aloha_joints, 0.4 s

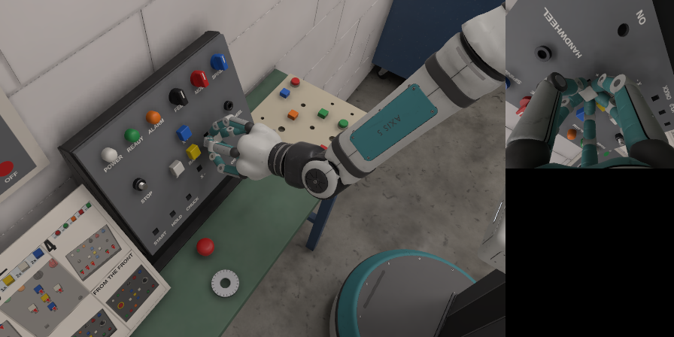R joints -38 36 115 -128 47 66, 665 287 195, 93 -1 -38, 1 100 0, 18, tips 0 -19 146, 16 -5 146, 9 13 146, -10 13 146, -16 -5 146. Torso joints 774. Base. Camera 341 665 831, 30 -47 -83, -82 -58 4
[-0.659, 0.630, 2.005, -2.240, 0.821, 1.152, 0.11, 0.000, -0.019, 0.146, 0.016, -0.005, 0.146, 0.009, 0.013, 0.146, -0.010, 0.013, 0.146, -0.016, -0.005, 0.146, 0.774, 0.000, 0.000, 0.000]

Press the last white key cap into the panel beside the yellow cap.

[-0.643, 0.655, 1.971, -2.253, 0.810, 1.151, 0.02, 0.000, -0.003, 0.137, -0.005, -0.002, 0.133, 0.005, -0.002, 0.138, -0.006, -0.001, 0.138, 0.005, -0.003, 0.133, 0.774, 0.000, 0.000, 0.000]
